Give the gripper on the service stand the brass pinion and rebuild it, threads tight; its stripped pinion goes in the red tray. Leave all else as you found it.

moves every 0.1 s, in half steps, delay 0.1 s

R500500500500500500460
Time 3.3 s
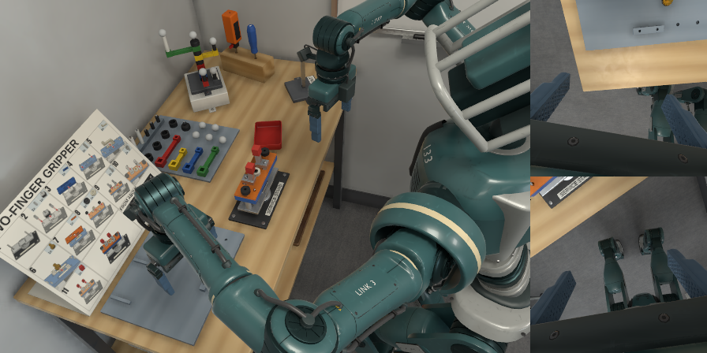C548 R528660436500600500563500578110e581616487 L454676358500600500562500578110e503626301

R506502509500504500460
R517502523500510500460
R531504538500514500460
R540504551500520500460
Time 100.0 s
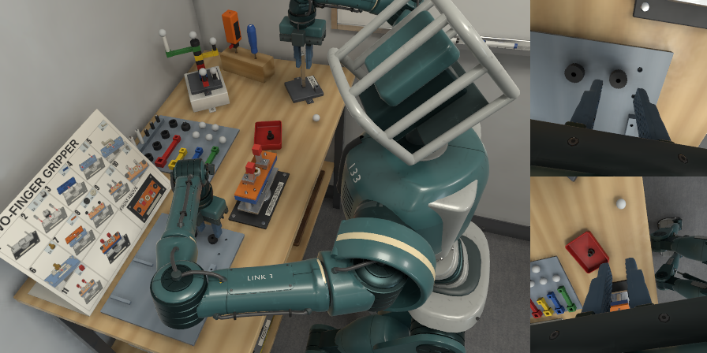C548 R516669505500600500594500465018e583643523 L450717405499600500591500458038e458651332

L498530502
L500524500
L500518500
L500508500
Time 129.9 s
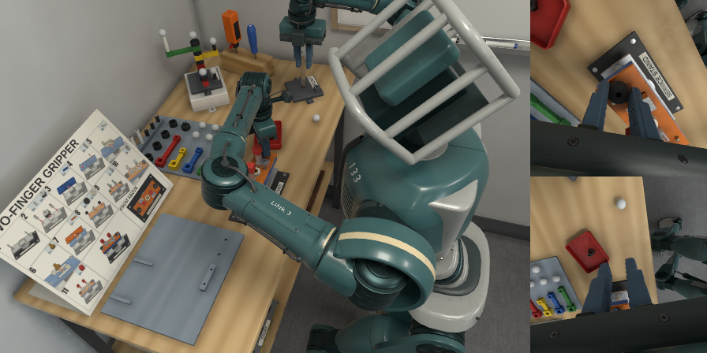C548 R516669505500600500594500465018e583643523 L486701458500600500543500410024e473645384

L500500502502398500500
L501496512502436500500
L498496519500478500500
L489498498
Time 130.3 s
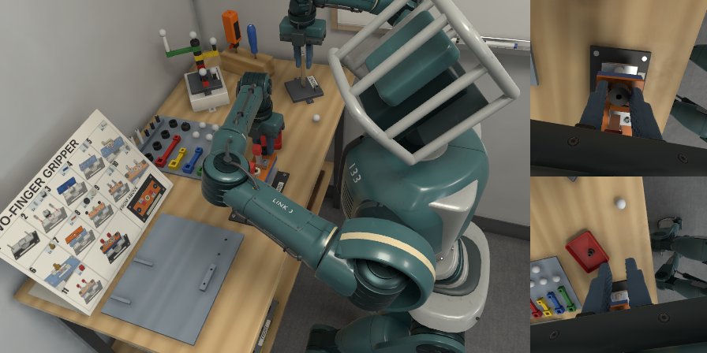C548 R516669504500600500594500465018e583643523 L486702459500600500590500457027e474643385

L482498471
L489498468
L505500485
L519500514
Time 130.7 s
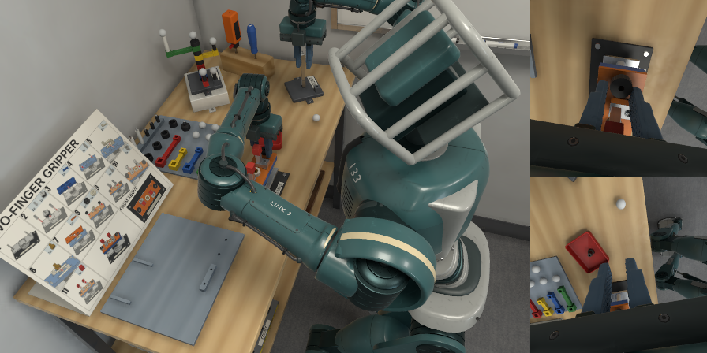C548 R516669504500600500594500465018e583643523 L485701455500600500591500458027e472642382

L524500536
L513500532
L495500515
L481500486
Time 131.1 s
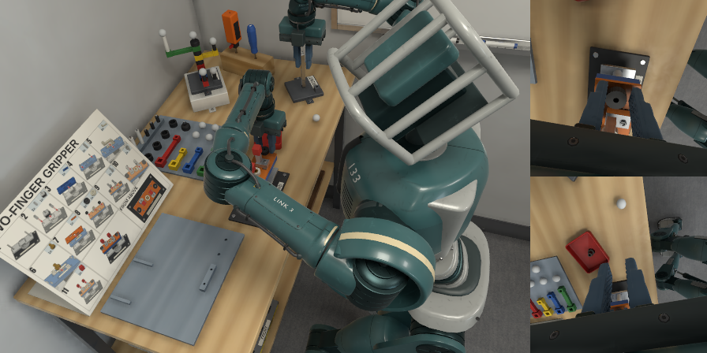C548 R516669505500600500594500465018e583643523 L487701460499600500591500458027e475643386

L478502466e476492466
L489500468
L505500485
L519502512
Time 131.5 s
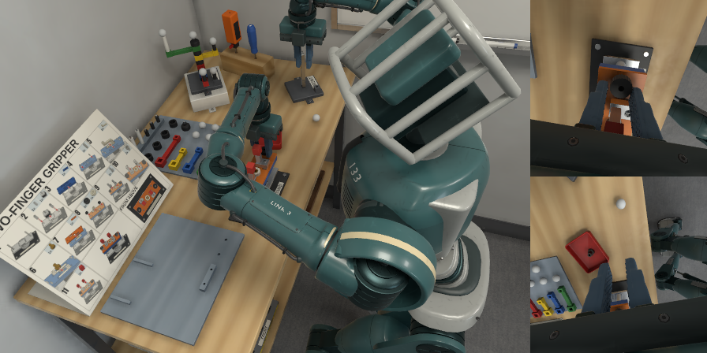C548 R516669504500600500594500465018e583642523 L485701456500600501591500458027e472642382

L524500534
L513500534
L495500515
L481500486
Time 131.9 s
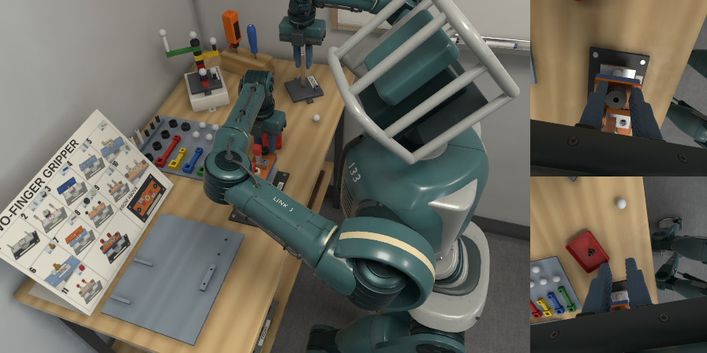C548 R516669505500600500594500465018e583643523 L487701460500600500591500458027e475643386

L478500464
L489500468
L505500485
L521500514e512496516
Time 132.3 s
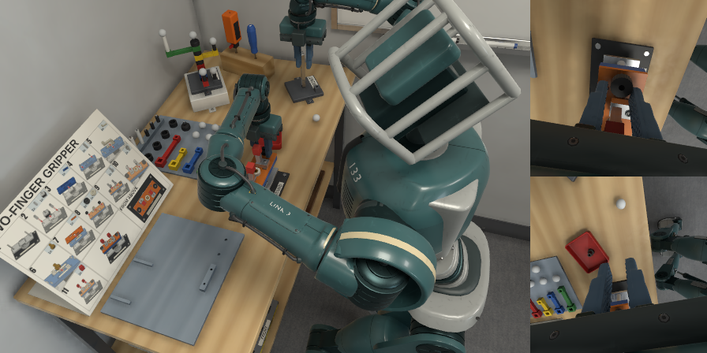C548 R516669504500600500594500465018e583643523 L484701455500600500591500458027e471643382

L524500536e526498535
L513500534e523502532
L495500515
L481500486
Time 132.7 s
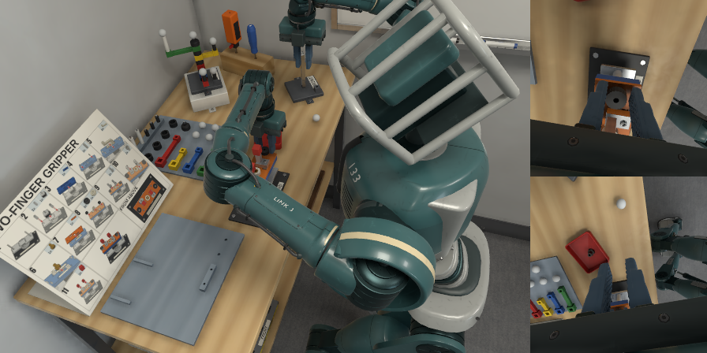C548 R516669505500600500594500465018e583643523 L487701460500600500591500458027e475643386

L478502464
L489502466
L505500485
L519500514
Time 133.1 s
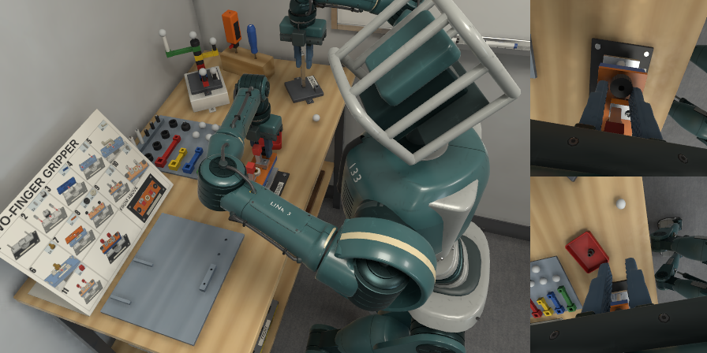C548 R516669504500600500594500465018e583643523 L484702455500600501591500458027e472643381

L524500536
L513500534
L495500515
L481500486e491492486
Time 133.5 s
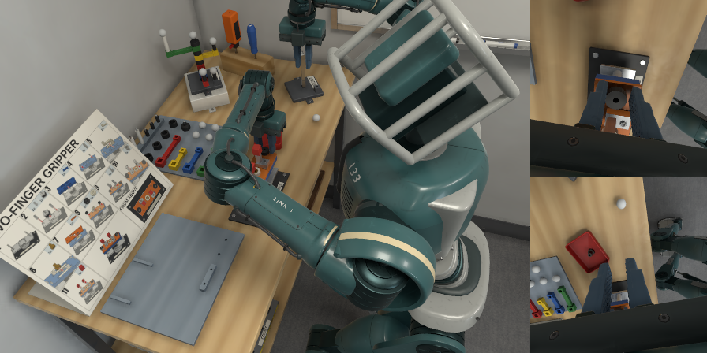C548 R516669505500600500594500465018e583643523 L487702460500600500591500458027e475643386

L476500464
L478500472
L487500488
hold
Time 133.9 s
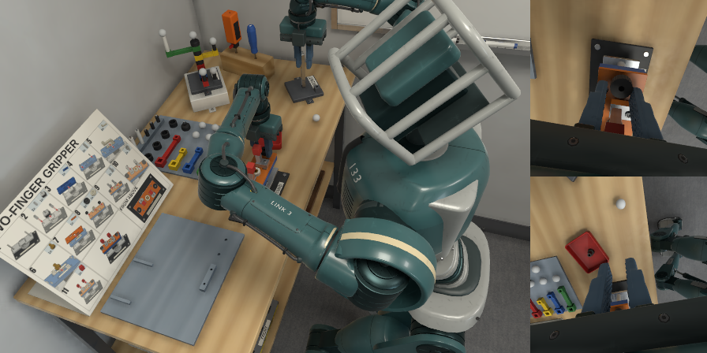C548 R516669504500600500594500465018e583643523 L484702456501600500591500458028e472642382

L492500500
L494500499
L501500496
L511500496
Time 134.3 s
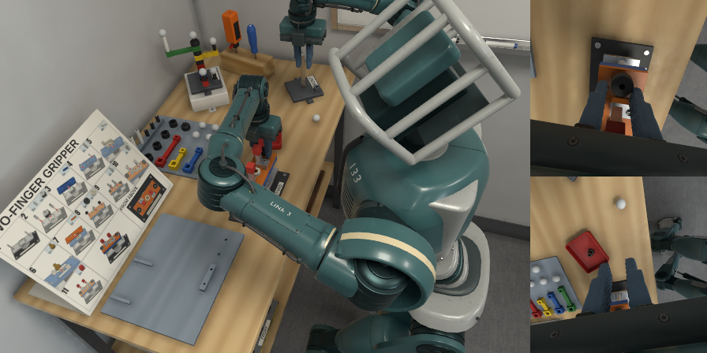C548 R516669504500600500594500465018e583643523 L484702456501600500591500458027e472642382

L521500514
L524500536
L513500534
L495500515
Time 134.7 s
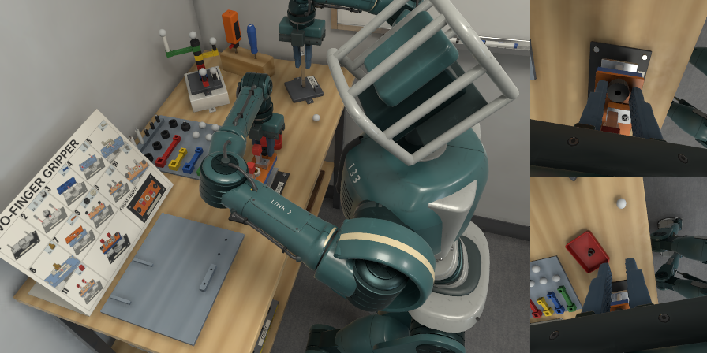C548 R516669504500600500594500465018e582643523 L486702459499600500591501459028e474643385

L481500486
L476500466
L489500468
L505500485
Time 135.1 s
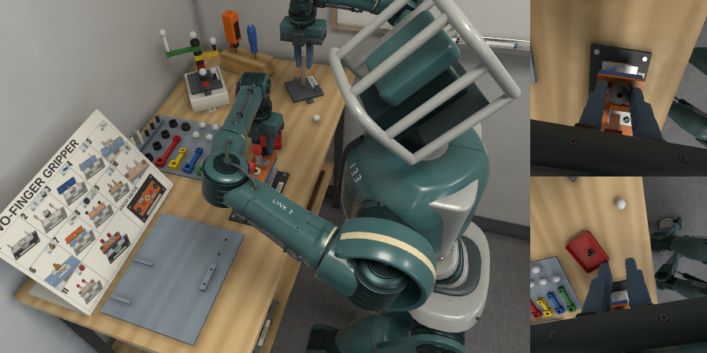C548 R517669505500600500594500465018e583643523 L485702457500600500591500458027e473643383

L519500514
L524500536e526496535
L513500532
L495500513
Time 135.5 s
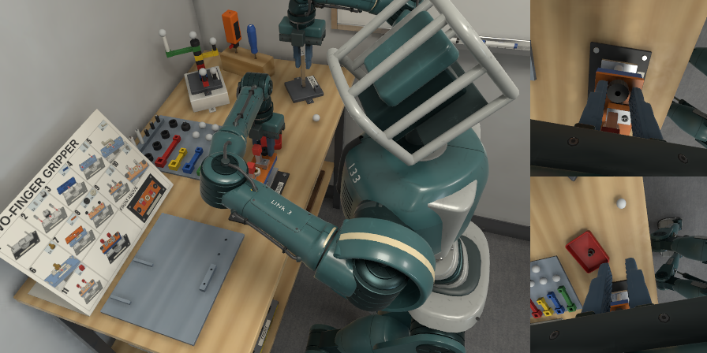C548 R516669504500600500594500465018e583643523 L486702459499600500591501459027e474643385

L481500486
L478500466
L489500468
L505502485
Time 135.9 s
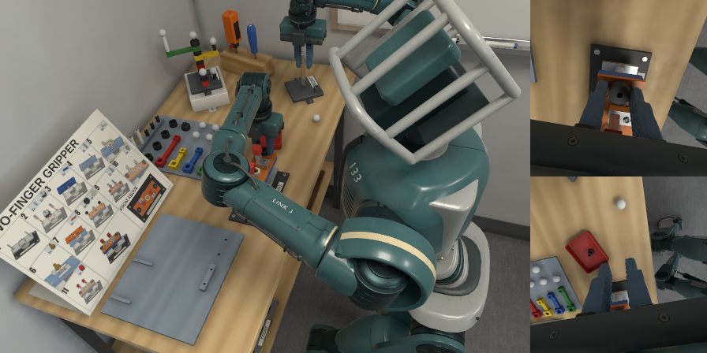C548 R517669505500600500594500465018e583643523 L485702457500600500591500458027e473643383

L519500514
L524500536
L513500532
L495502513
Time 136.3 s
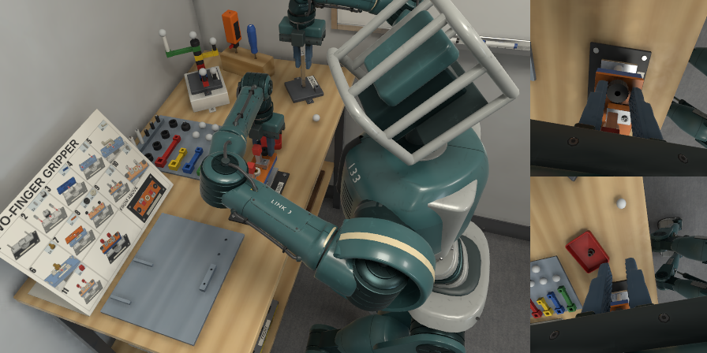C548 R516669504500600500594500465018e583643523 L486702459499600500591501459027e474643385

L481502486
L476500466
L489500468e482488471
L507500484
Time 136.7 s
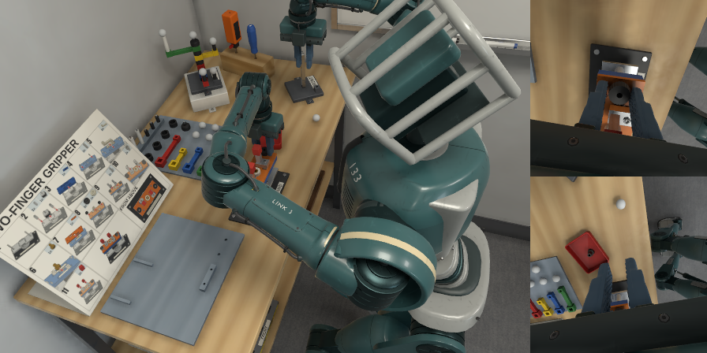C548 R517669505500600500594500465018e583643523 L485702457500600500591500458027e472644383

L519500514
L524500536
L513500534
L495500515
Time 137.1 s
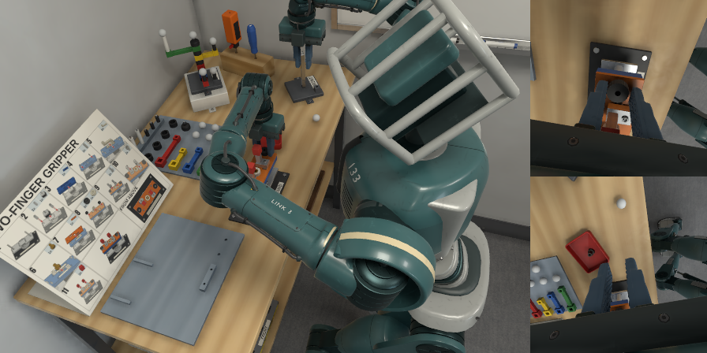C548 R516669504500600500594500465018e583643523 L486702459499600500591501459028e474643385

L481500486
L478500464
L487500466
L505500485
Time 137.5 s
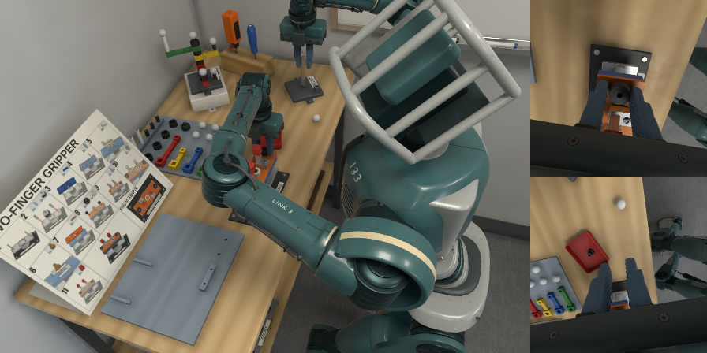C548 R517669505500600500594500465018e583643523 L485702457501600500591500458027e472643383

L521500514
L524500536e526498535
L513500534
L496500519
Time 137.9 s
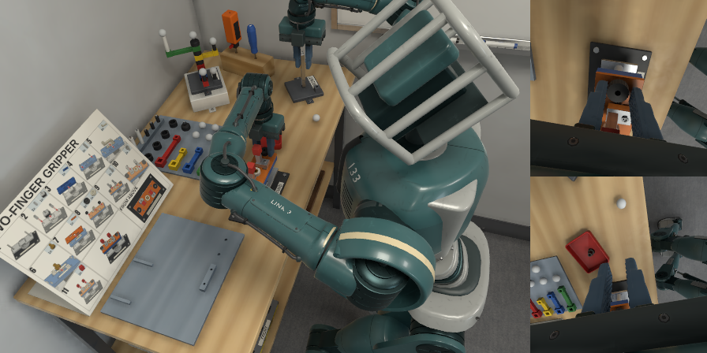C548 R516669504500600500594500465018e583643523 L486702459499600500591501459027e474643385

L489500506
hold
hold
L484500481
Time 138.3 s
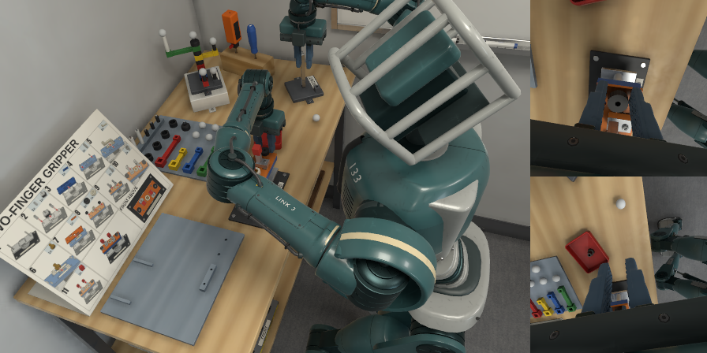C548 R517669504500600500594500465018e583643523 L487702461500600500591500458028e475643387

L478502462
L486502464
L505500485
L521500514
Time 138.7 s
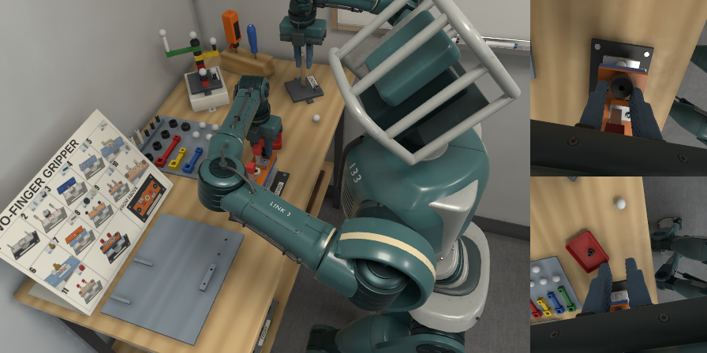C548 R516669504500600500594500465018e583643523 L484702455500600501591500458027e471643381

L524500536
L511500534
L495500515
L481500486e488496484
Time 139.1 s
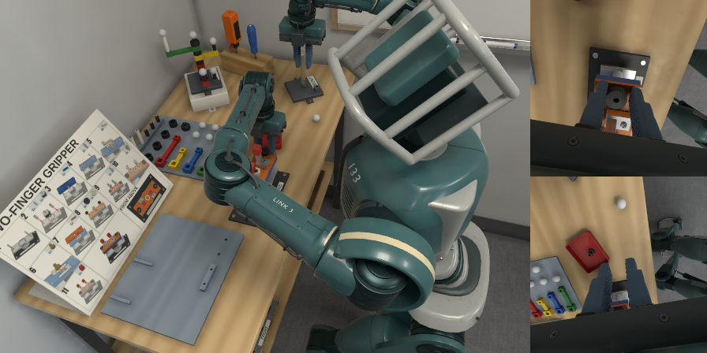C548 R516669505500600500594500465018e583643523 L487702460499600500591500458027e475644386

L478500464e476490464
L489500468e481490469
L505500485
L521500514
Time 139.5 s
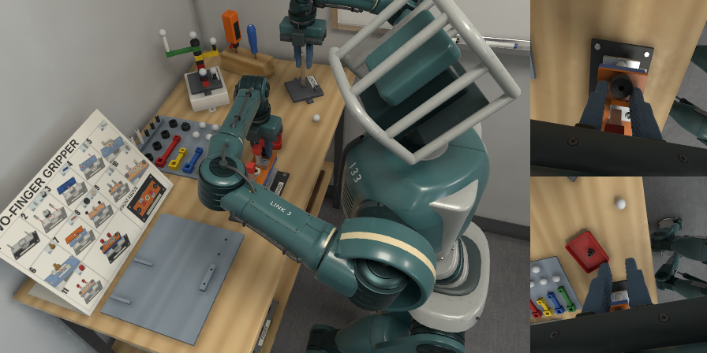C548 R516669504500600500594500465018e583643523 L484702456500600501591500458027e472643382

L524500534
L513500532
L495500515
L481500486
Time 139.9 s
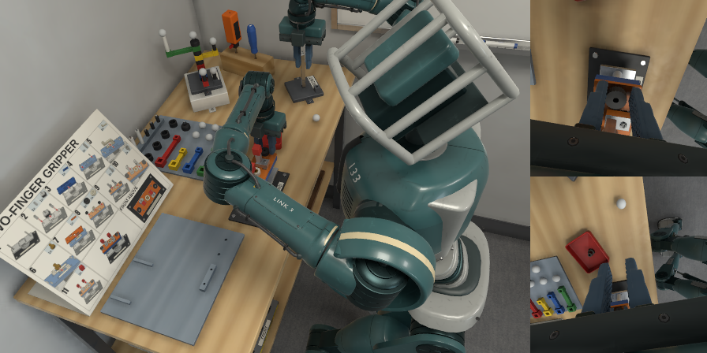C548 R516669505500600500594500465018e583643523 L487702460500600500591501458027e475643386

L478500466
L489500468
L507500484
L519500514
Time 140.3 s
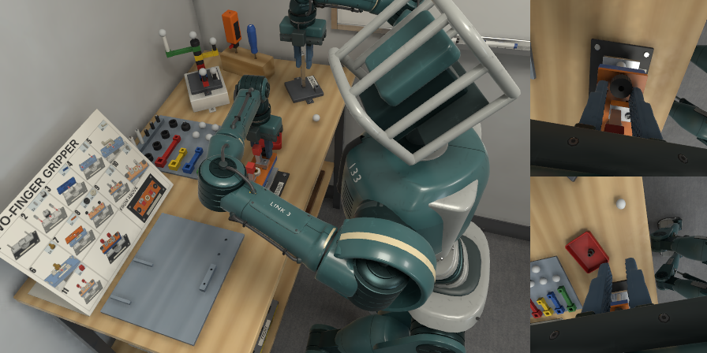C548 R516669504500600500594500465018e583643523 L485702456500600501591500458027e472643382

L524500536e526498535
L513500532
L495500513
L481500486
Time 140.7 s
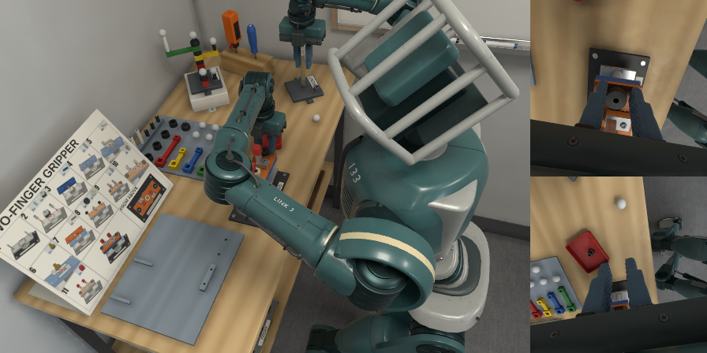C548 R516669505500600500594500465018e583643523 L487702460500600500591500458027e475643386

L478500466
L489500468
L505500485
L519500514
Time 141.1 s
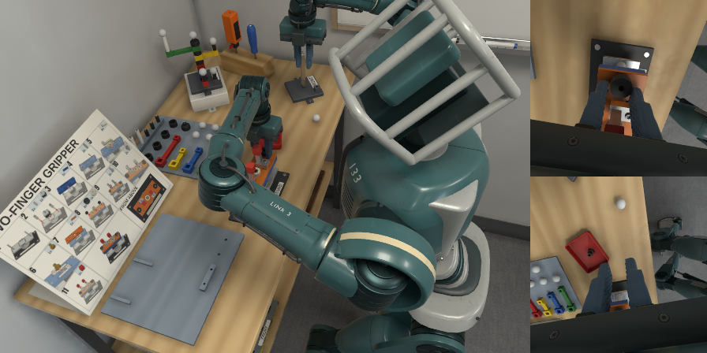C548 R516669504500600500594500465018e583643523 L485702456500600501591500458027e472643382

L524500534
L513500532
L498500519
L491502496
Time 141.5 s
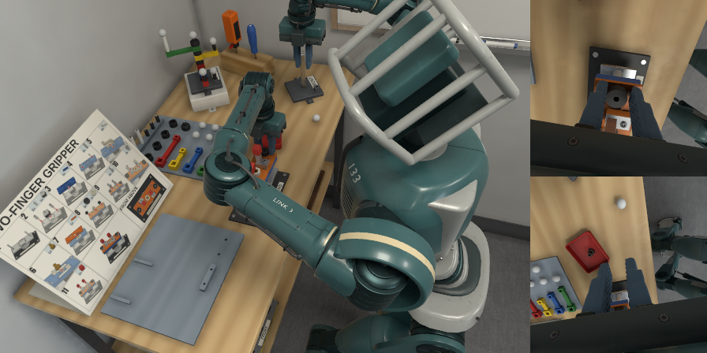C548 R516669505500600500594500465018e583643523 L487702460500600500591500458027e475644386

L494502481e488492482
L494500483
hold
hold
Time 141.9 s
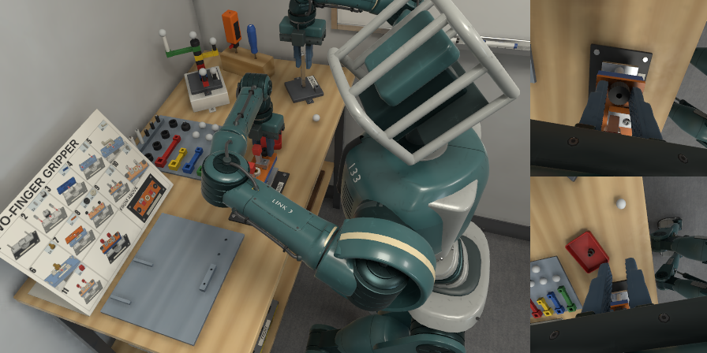C548 R516669504500600500594500465018e583643523 L486703458500600500591500458027e473643384

L500500500500500500489
hold
hold
L500500500
